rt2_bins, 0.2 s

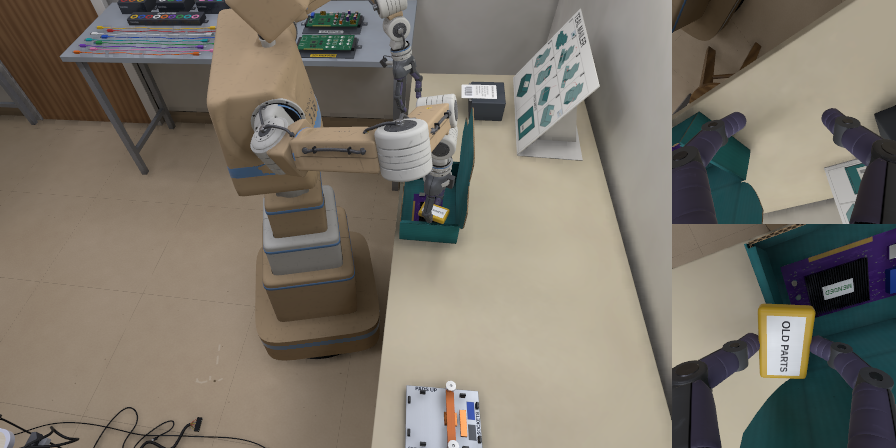R 379 -284 924, 1 -1 -100, 57 82 0, 40, tips 0 -28 146, 0 29 146. L 410 152 941, 18 -18 -97, 71 71 0, 65, tips 0 41 146, 0 -41 147. Base. Camera 131 -1013 1822, 0 63 -78, 99 -10 -9

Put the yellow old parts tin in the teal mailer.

0 134 161 126 128 130 164 204 128 128 128 128 128 128 128 128 128 128 128 128 123 128 128 128 128 128 128 128 128 128
